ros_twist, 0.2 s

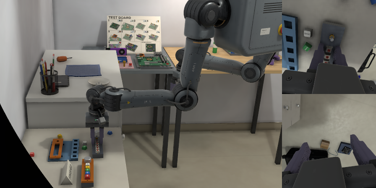R 462 -26 875, 0 0 -100, 0 -100 0, 94. L 261 567 833, -1 1 -100, -40 -92 0, 25. Base. Camera -1063 1198 1641, 78 -50 -37, -52 -85 4

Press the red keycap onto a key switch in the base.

right_twist: {linear: {x: 0.000, y: 0.001, z: -0.004}, angular: {x: 0.00, y: 0.00, z: 0.00}}
right_gripper: {position: 0.094}
left_twist: {linear: {x: 0.004, y: 0.003, z: 0.070}, angular: {x: 0.00, y: 0.00, z: 0.00}}
left_gripper: {position: 0.025}
cmd_vel: {linear: {x: 0.000, y: 0.000}, angular: {z: 0.00}}
